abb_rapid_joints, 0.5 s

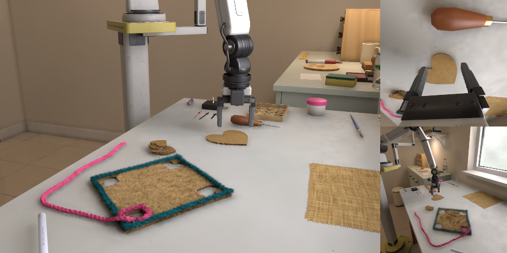R joints -15 60 104 0 16 42, 507 105 784, 0 0 -100, 45 89 0, 68. Camera 1305 -380 1068, -87 39 -30, 41 91 0
MoveAbsJ [-14.9,59.8,104.2,-0.1,16.2,41.7], vmax, fine, tool0;
g_MoveTo 68.0;

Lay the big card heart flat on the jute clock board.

MoveAbsJ [-14.6,63.3,102.0,-0.1,14.8,41.0], vmax, fine, tool0;
